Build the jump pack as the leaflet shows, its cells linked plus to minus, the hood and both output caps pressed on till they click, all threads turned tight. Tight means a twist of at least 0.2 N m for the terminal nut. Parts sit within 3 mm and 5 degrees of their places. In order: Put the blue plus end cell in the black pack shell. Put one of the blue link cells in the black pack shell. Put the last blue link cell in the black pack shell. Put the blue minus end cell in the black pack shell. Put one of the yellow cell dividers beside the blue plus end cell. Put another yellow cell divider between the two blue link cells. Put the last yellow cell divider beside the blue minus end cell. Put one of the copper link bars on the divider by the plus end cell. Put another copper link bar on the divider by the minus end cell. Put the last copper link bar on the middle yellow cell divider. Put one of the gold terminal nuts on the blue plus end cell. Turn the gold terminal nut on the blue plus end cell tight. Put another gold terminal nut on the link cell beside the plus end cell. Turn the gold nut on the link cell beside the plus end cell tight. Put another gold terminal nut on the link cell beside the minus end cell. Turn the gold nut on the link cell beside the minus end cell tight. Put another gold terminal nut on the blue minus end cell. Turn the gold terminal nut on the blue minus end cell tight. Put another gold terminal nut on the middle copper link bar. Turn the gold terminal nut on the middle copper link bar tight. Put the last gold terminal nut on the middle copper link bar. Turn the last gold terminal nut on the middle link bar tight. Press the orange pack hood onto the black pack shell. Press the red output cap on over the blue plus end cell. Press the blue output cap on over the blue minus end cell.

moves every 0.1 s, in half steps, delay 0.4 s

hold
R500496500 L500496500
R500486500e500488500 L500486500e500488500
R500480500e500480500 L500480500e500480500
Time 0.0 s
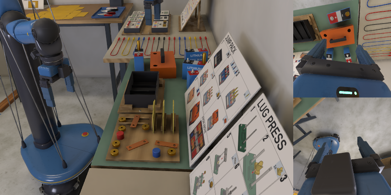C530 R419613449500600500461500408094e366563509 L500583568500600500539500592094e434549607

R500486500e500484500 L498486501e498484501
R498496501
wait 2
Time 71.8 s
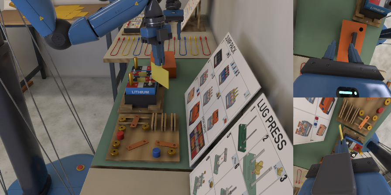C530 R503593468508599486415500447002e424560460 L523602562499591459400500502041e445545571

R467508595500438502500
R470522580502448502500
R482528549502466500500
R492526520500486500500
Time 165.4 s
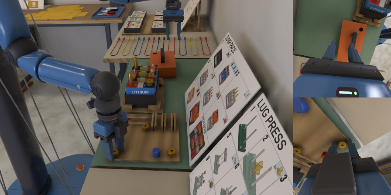C530 R467637405500600499443500418037e398568445 L523602561499591459400500502041e445545571

hold
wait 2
R500500500
hold
hold
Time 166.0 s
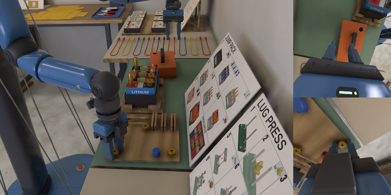C530 R466637405500600499443500418026e398568445 L523602561499591459400500502041e445545571

R502478508500492500500
R506456519500480500500
R514446546500456500500
R521448571500432500500
R525456583500418500500
R526464585502416502500
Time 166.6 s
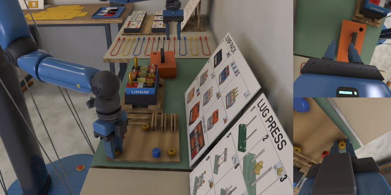C530 R466637405500600500444500417025e397568445 L523602561499591459400500502041e445545571

R528470584502416502500
R528472584500414500500
R528472584500414500500
R528472586500416500500
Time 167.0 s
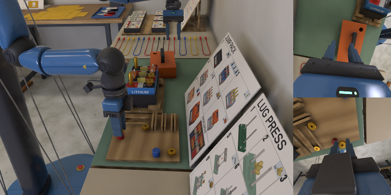C530 R470626417501600499480499402025e396569448 L523602561499591459400500502041e445545571

R528470586502416500500
R526470585502414500500
R526472585500416500500
R528472584500416500500
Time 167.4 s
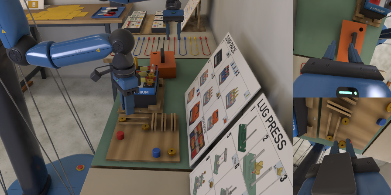C530 R476619435500600499544499410025e398568450 L523602561499591459400500502041e445545571

R528470584500416502500
R528470584500416502500
R528472584500416500500
R526472585502416500500
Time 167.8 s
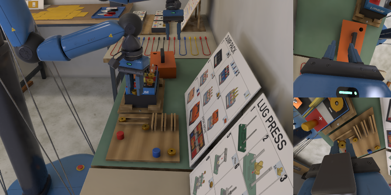C530 R482612456501600499593499462025e403567453 L523602561499591459400500502041e445545571

R526472585502416500500
R526476585500416500500
R525486579500420500500
R523496569502430500500
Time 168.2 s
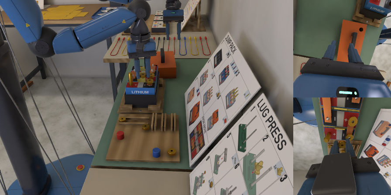C530 R488607473500600499598500518025e413565458 L523602561499591459400500502041e445545571

R516506548502452500500
R507514525500474500500
R502512508
R498504500502498498500
